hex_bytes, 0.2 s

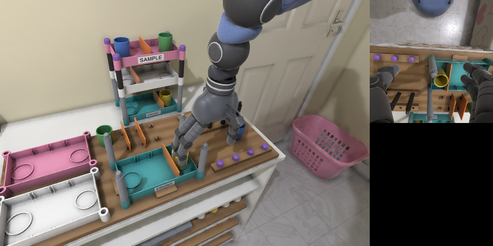R 82 424 399, -3 100 -1, -90 -3 -44, 138, tips 0 -81 176, 15 79 178, -15 80 179. Base. Camera 577, 4 66 75, 100 -6 0

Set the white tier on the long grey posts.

7FE7FD78F80080080017D800800800800800800800800800800800800
